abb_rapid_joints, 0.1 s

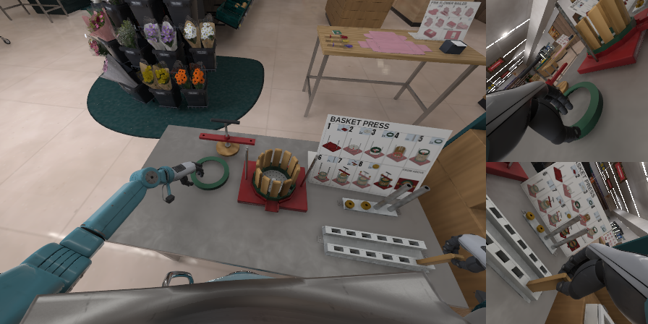R joints 85 124 -134 115 -10 -19 76, 170 -591 147, -1 -26 -97, 98 -20 4, 7, tips 15 35 124, 24 57 126, 6 57 125. L joints 24 26 -33 72 65 -35 -42, 519 176 53, 17 -16 -97, -72 66 -23, 36, tips 15 -22 124, 24 -72 125, 7 -72 125. Torso joints 407. Base. Head -3 53. Camera 112 -4 695, 60 -3 -80, -5 -100 0
T_ROB_R: MoveAbsJ [85.3,123.9,-134.5,114.6,-9.6,-18.6,76.0], vmax, fine, tool0;
T_ROB_R: g_MoveTo 7.3;
T_ROB_R: Set_thumb [14.9,34.9,124.3];
T_ROB_R: Set_index [24.0,56.9,125.7];
T_ROB_R: Set_middle [6.4,57.4,125.5];
T_ROB_L: MoveAbsJ [24.1,26.2,-32.7,71.9,65.0,-35.3,-42.0], vmax, fine, tool0;
T_ROB_L: g_MoveTo 35.7;
T_ROB_L: Set_thumb [14.6,-21.6,124.1];
T_ROB_L: Set_index [23.8,-72.2,125.2];
T_ROB_L: Set_middle [6.5,-72.5,125.1];
Set_torso [406.7];
Set_base [0.0,0.0,0.0];
Set_head [-2.9,52.9];

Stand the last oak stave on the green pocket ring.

T_ROB_R: MoveAbsJ [78.0,124.7,-127.1,118.0,-7.0,-17.1,74.5], vmax, fine, tool0;
T_ROB_R: g_MoveTo 0.0;
T_ROB_R: Set_thumb [16.7,50.8,119.0];
T_ROB_R: Set_index [22.0,47.9,122.7];
T_ROB_R: Set_middle [5.4,50.5,122.5];
T_ROB_L: MoveAbsJ [24.2,26.1,-32.7,71.8,65.0,-35.3,-42.0], vmax, fine, tool0;
T_ROB_L: g_MoveTo 35.9;
T_ROB_L: Set_thumb [14.7,-21.5,124.1];
T_ROB_L: Set_middle [6.4,-72.3,125.3];
Set_base [0.0,0.1,0.0];
